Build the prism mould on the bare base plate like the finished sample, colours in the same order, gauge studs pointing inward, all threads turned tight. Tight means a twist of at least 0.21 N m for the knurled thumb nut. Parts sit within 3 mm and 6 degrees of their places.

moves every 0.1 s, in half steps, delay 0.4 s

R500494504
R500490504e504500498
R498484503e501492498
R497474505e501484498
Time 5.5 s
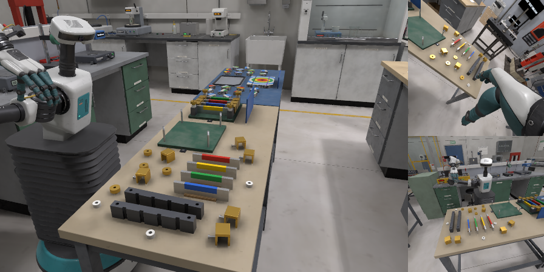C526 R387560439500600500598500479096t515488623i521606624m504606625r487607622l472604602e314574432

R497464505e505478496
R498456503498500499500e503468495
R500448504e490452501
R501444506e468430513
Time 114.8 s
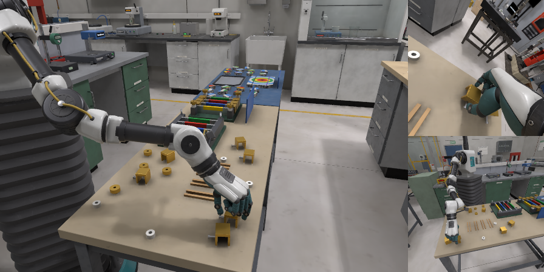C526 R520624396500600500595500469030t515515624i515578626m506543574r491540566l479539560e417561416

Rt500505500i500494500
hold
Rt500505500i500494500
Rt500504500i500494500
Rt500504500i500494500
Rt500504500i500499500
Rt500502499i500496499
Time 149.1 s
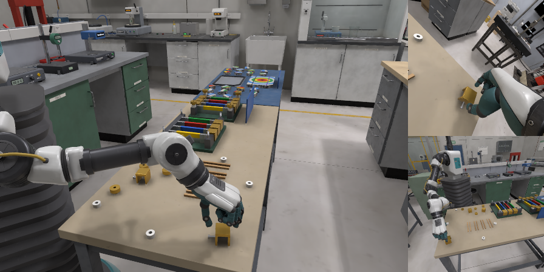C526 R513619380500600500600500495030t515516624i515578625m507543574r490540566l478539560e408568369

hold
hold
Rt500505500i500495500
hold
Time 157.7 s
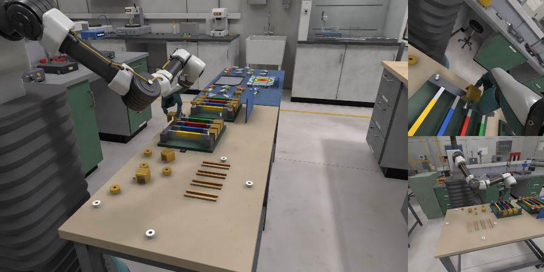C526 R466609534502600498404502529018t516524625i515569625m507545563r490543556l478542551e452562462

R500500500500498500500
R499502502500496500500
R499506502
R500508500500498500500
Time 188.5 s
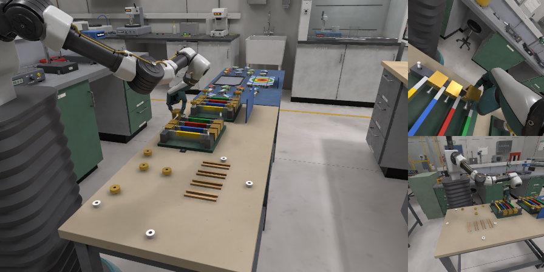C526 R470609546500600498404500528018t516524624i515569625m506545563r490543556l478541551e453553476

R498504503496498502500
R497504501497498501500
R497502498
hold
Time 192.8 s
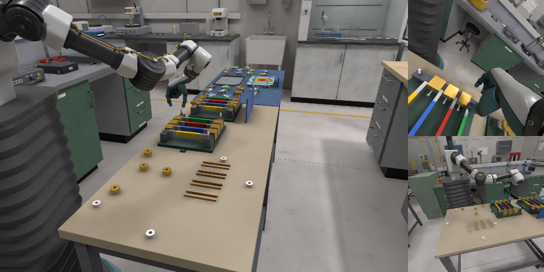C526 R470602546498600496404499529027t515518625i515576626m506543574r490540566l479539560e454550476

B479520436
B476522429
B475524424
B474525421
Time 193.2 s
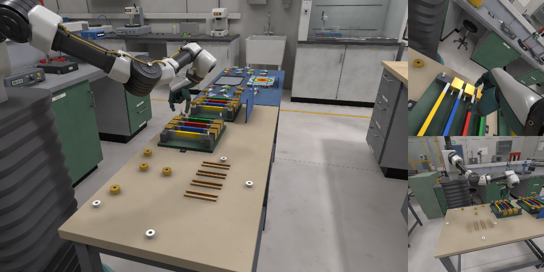C526 R475602526497600496408499539027t515518625i515576626m506543574r490540566l479539560e453550461

B474525419
B473526418
B474525421
B475524424
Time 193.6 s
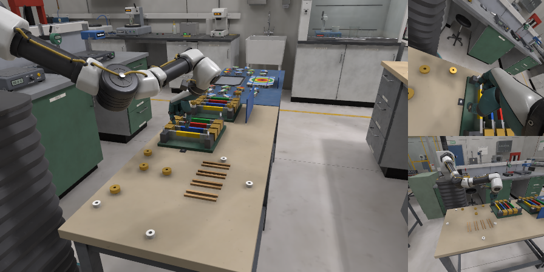C526 R478602488497600497418499557027t515518625i515576626m506543574r490540566l479539560e444550430

B477522431
B479520438
B482516446
B486513457
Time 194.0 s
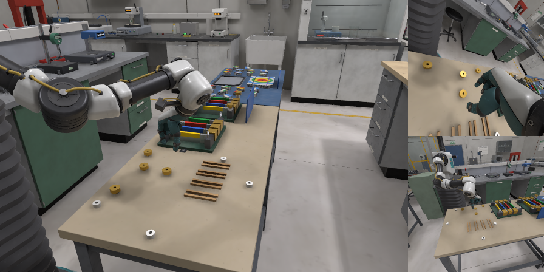C526 R473602444496600498433499574027t515518625i515576626m506543574r490540566l479539560e426550397

B489510467
B493506480
hold
hold
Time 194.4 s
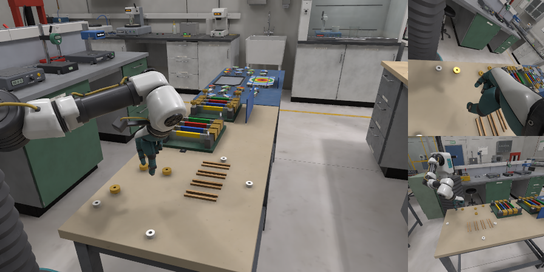C526 R462601414496600499447499585027t515518625i515576626m506543574r490540566l479539560e406550375

hold
R503506492500508500500t500503499i500497499 B500500499
R505512480501518498500t500508499i500493499m500500499r500500498l500501498
R512528458499532497500t500502500i500498500m500501500r500500499l500500499
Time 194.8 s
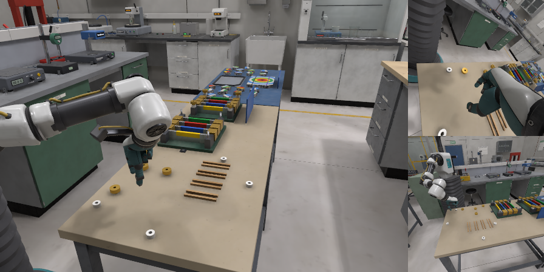C526 R458601406496600499451499587027t515518625i515576626m506543574r490540566l479539560e398550367

R521544443500546496500t500506499i500494499m500500499r500500499l500500499
R530558429500558496500t500501500i500499500m500500501r500500501l500500501
R532566426499562494500t501507499i501493499m500500499r500500499l500500499
R527562437499552494500t500497501i500502501m500500501r500500501l500500501
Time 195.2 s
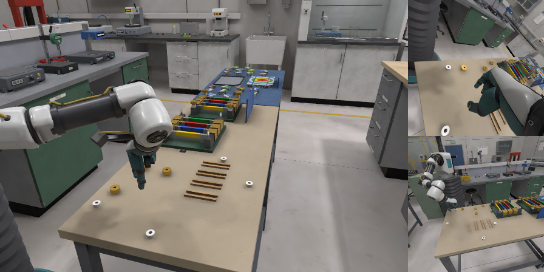C526 R460604403496600500459499591020t515522624i515572625m506543573r490540565l479539559e398550365

R520550453498540496500
R510532476499524497500
R502518489t500498500
R498506499501504498500
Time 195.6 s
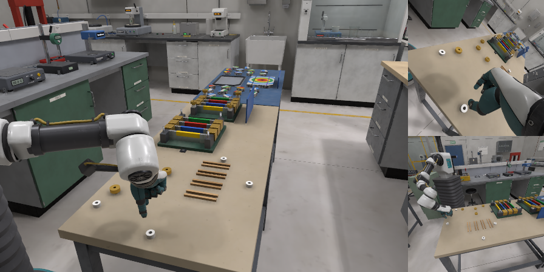C526 R466617389498600500497500600014t515527624i516568624m506543573r490540565l479539559e394548357

hold
hold
hold
hold
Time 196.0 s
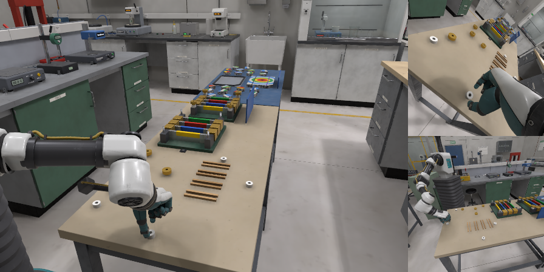C526 R468624383500600500512500599021t515522625i515572625m506543574r490540566l479539560e393549356

hold
R496496502
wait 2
R496502502
R496508502
R493516503
R494520501498500499500
R494516501
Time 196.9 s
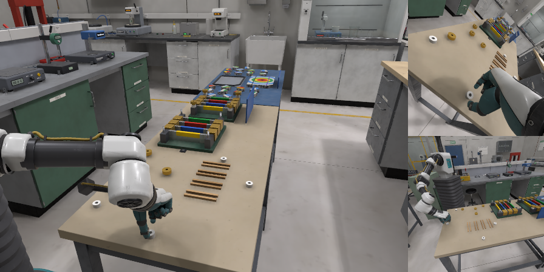C526 R468624384500600500513500599021t515522624i515572625m506543574r490540566l479539560e393550356

R496508502
R496502502
hold
Ri499501500
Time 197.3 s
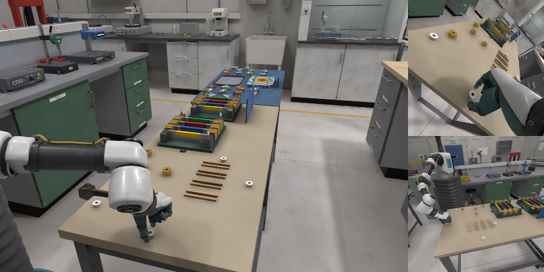C526 R468628384500600500513500599021t515522624i515572625m506543574r490540566l479539560e393552359

hold
hold
Rt500505500i500496500
hold
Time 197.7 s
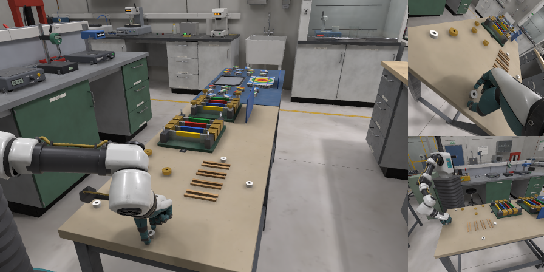C526 R468629384500600500513500599021t515522624i515571625m506543574r490540566l479539560e394552361

Rt500505500i500495500
Rt500505500i500495500
Ri500495500
Rt500504500i500494500
Rt500504500i501494500
Rt500504500i501493500
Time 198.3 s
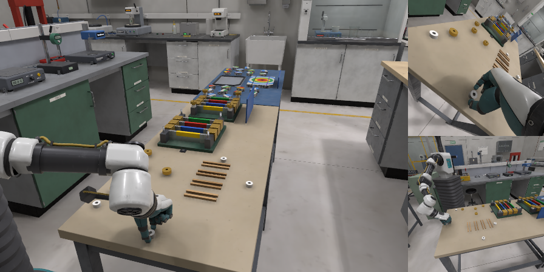C526 R468629384500600500513500599015t515526624i515569626m506543574r490540566l479539560e394552361

Rt500505500i501492499
Rt500503499i501493498
Rt501509497i502489496m500500498r500500497l500500498
R494500499t501514495i502484495m500500497l501500497
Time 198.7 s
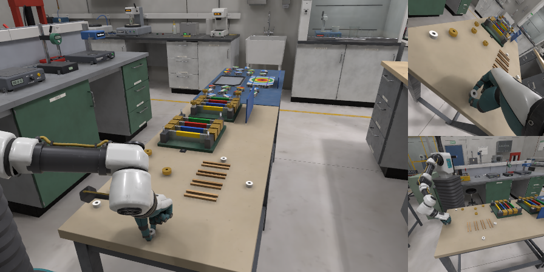C526 R468629384500600500513500599008t515531625i515565626m506543574r490540566l479539560e394552361

Rt501515495i502485495m500500497r500500497
Rt501515495m500500497r500500497l501501497
R496494500m500500497r500500497
R496486500m500500497r500500497l500500498
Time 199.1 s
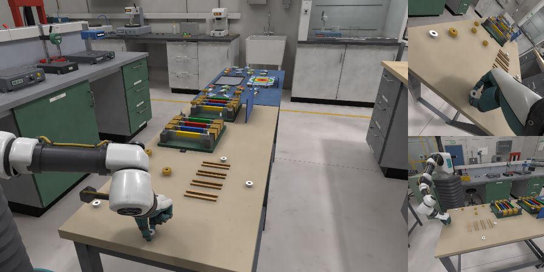C526 R468629384500600500513500599006t515531624i516562626m506543573r490540565l478539559e394552361

R496468500t501514496m500500497r500500497l500500498
R497446501
R497428501m500500497r500501497l500501498
R497412501
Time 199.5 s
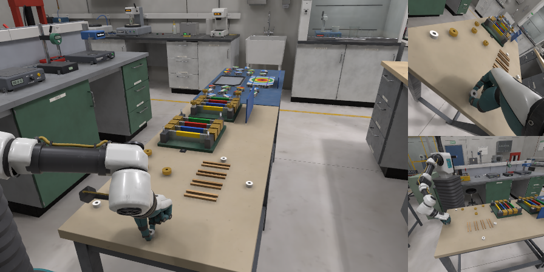C526 R468629384500600500513500599006t515532624i515562626m507544569r490540561l479540555e393552360

R494410501m500500497l500501498
R496420502m500501498r499501499
R496438502
R496456502
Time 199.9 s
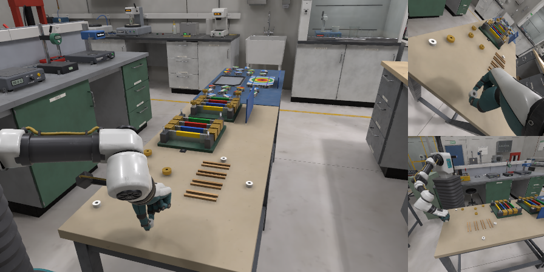C526 R468618384500600500513500599006t515532624i515562626m507544566r490541558l479540553e392547353

R496474502m500501499r500502499l500501500
R496486502
hold
hold
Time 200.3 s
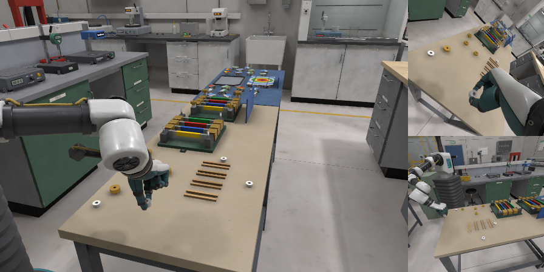C526 R468604384500600500513500599006t515532624i515562626m507545563r490542557l478541551e393534344

hold
B501501502
B506503507
B514506514
B522509522
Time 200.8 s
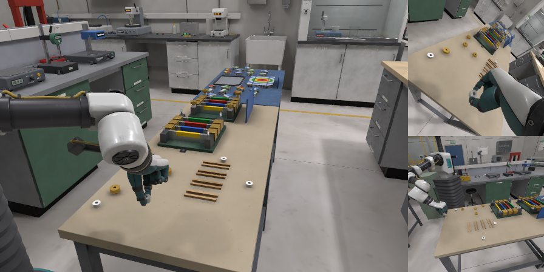C526 R468602384500600500513500599007t515532624i515562626m507545563r490543556l478542551e393531343

B528513529
R502498508499498502500 B535516536
B540518542
B544520546
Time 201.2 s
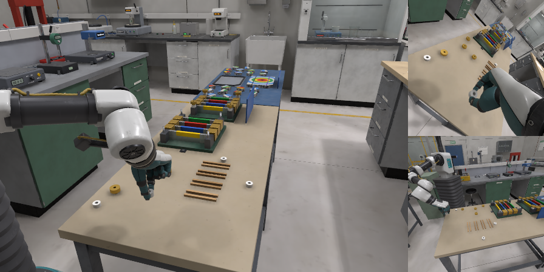C526 R470602391500600500510500599007t515532624i515562626m507545563r490543556l478542551e396531347

B547523550
B551524553
B551524553
B552525554
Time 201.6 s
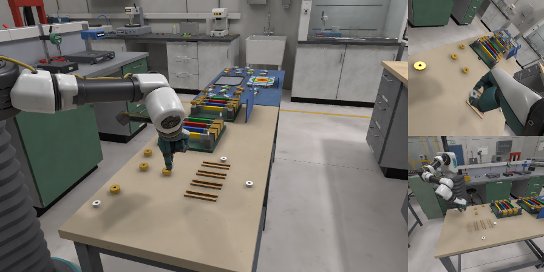C526 R479602427499600500498500600007t515532624i515562626m507545563r490543556l478542551e408532372

B550524553
B549523551
B545521548
B541519543
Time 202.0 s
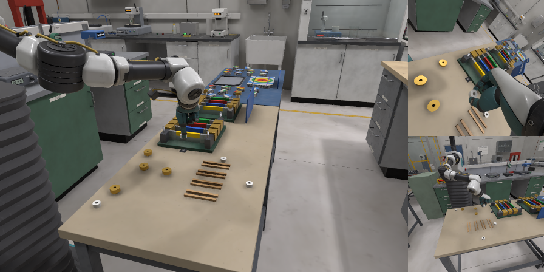C526 R484602476500600500483500599007t515532624i515562626m507545563r490543556l478542551e422532410

B536517539
B531514532
B524511525
B517507518
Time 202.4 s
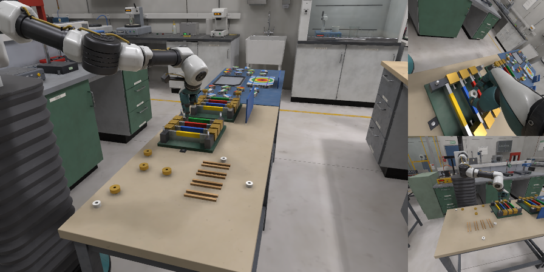C526 R481602523499600499469500595007t515532624i515562626m507545563r490543556l478542551e430532450

B510504510
hold
hold
hold
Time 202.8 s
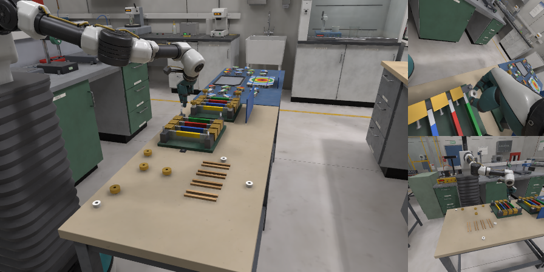C526 R476602551500600499461501592007t515532624i515562626m507545563r490543556l478542551e431532476

hold
R493496503
hold
hold
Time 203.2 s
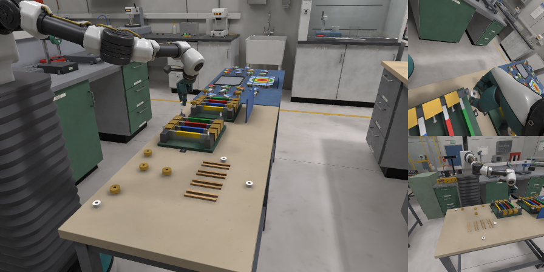C526 R476602554500600500460500592007t515532624i515562626m507545563r490543556l478542551e432532481

hold
hold
R494496501500494500500
R492498505500486500500
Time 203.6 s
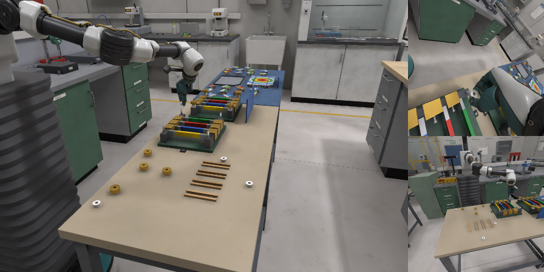C526 R476602554500600500460500592007t515532624i515562626m507545563r490543556l478542551e432532481

R488502511501474498500
R486506515503466499500
R486512519502464501500
R488516516500466500500
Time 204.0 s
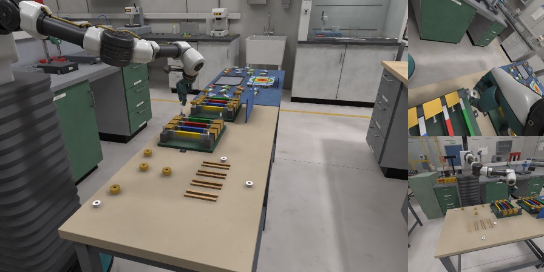C526 R475602554500600500457500590007t515532624i515562626m507545563r490543556l478542551e431533482

R488514511500478500500
R491510504500490500500
hold
hold
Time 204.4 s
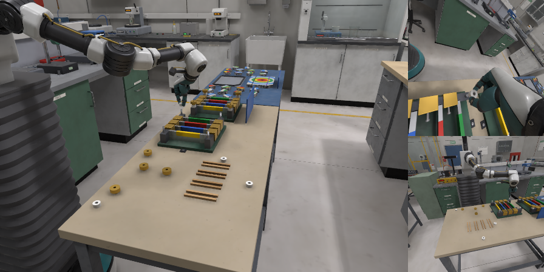C526 R474605558499600501438499578007t515532624i515562626m507545563r490543556l478542551e429542491

hold
hold
hold
hold
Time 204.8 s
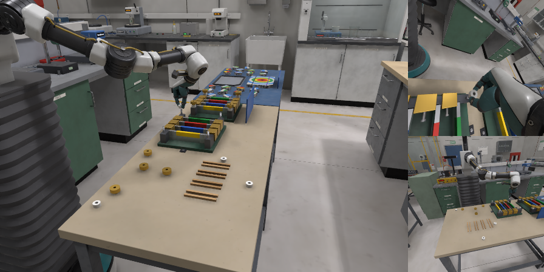C526 R473607559499600501432498574007t515532624i515562626m507545563r490543556l478542551e427545499

hold
R498496496
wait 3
R498498499
R498502499503498499500
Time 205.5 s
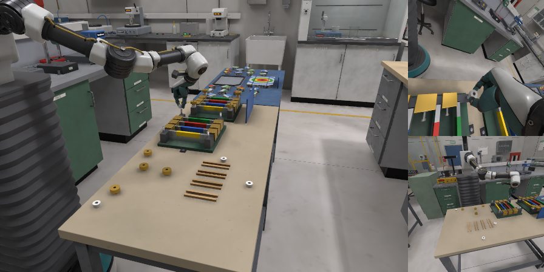C526 R473607559499600501432499574007t515532624i515562626m507545563r490543556l478542551e427545499

R498506499
R498508499
R497506498
R497504498
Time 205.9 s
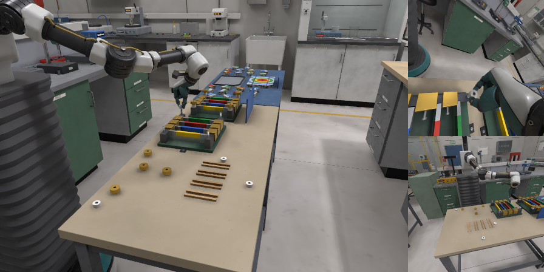C526 R473607558499600501432499574007t515532624i515562626m507545563r490543556l478542551e427545499

R497500498500500500500
hold
hold
R495504497501500498500
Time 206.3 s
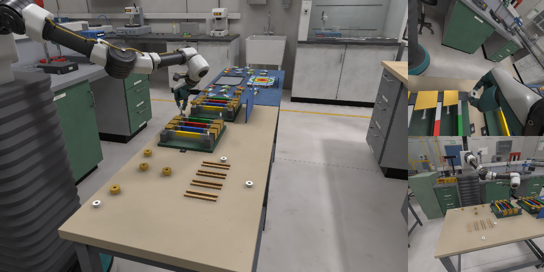C526 R474609558499600502432498573007t515532624i515562626m507545563r490543556l478542551e427546501

R494512499502500497500
R494520499503500495500
R496524500503500495500
R494518499
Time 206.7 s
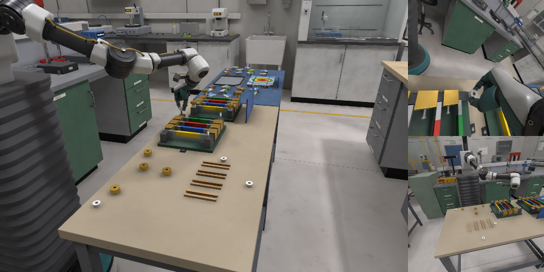C526 R474610558499600502432498573007t515532624i515562626m507545563r490543556l478542551e427546502

R494510499
hold
R496498500
hold
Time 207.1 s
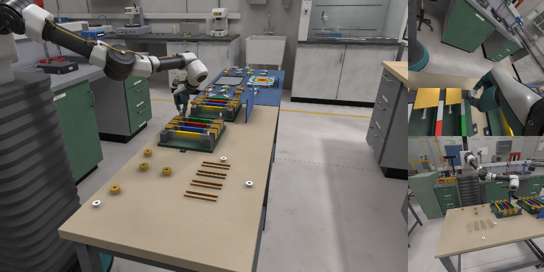C526 R474615558502600504432498573007t516532624i515562626m507545563r490543556l478542551e426548501

hold
Rt501511497i502489497
R496498500500502500500t500504499i500496499
Rt500499500i500501500
Rt500497500i500503500
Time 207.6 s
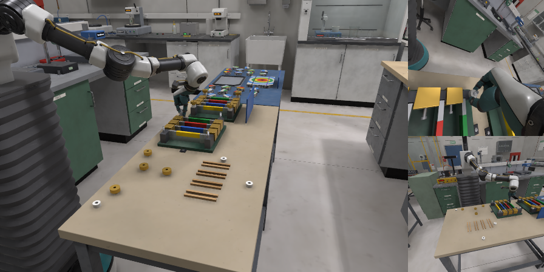C526 R474616559502600504432498573007t515532624i515562626m507545563r490543556l478542551e425548502

R497492498t500495500i500505500
R497482498t500492500i500507500m500499505r500498503l501498503
R497466498499498497500t500494500i500505500m500499506r500499503l500499503
R494454499t500497500i500502500m499500506r500498506l500499504
R494444499500500500500m499500506r500499504l500499502
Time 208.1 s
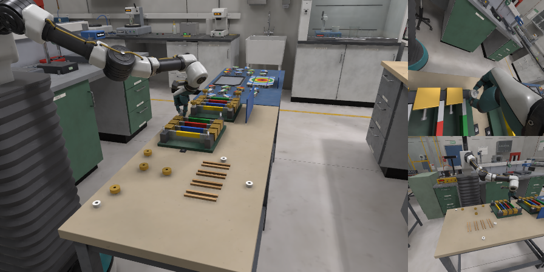C526 R474616559502600504432498573010t515530624i515565626m507545563r490543556l478542551e425548502

R494446499m500500502l500500502
R496456500m500500502r500500502l500500502
R496468500m500500502r500500502
R496482500r500500502l500500502
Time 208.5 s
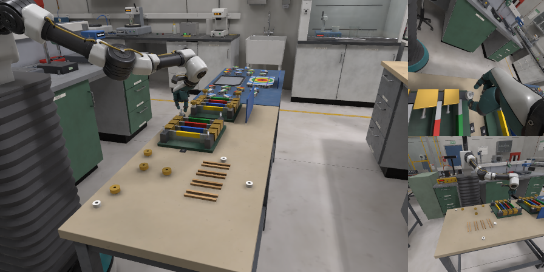C526 R474610559503600504432499573019t515523624i515571626m506545569r490541561l478541555e427546498

Rm500500502r500500502
Rl501500501
hold
R497496498m500500501r500499501l501499501
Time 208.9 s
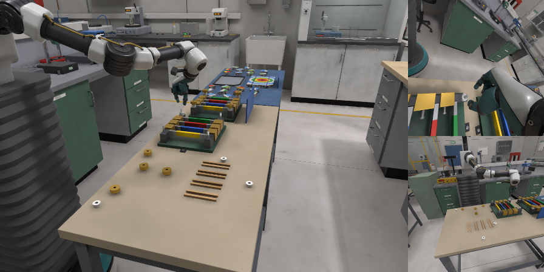C526 R473602559502600504432498573019t515523624i515571626m506544572r490541564l478540557e429542493

B501499497
B505495487
B511488472
B517482458
B521476446
B525472436
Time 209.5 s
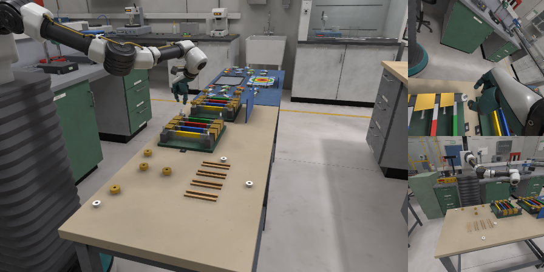C526 R474602558502600504432498573019t515523624i515571626m506544574r490540566l479539559e429542493

B527469429
B528468425
B528467424
B528467425
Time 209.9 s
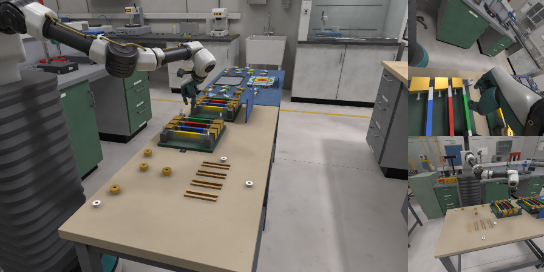C526 R486602543503600504441498580019t515523624i515571626m506544574r490540566l479539559e435542484

B525471432
B522475440
B519479450
B514485465
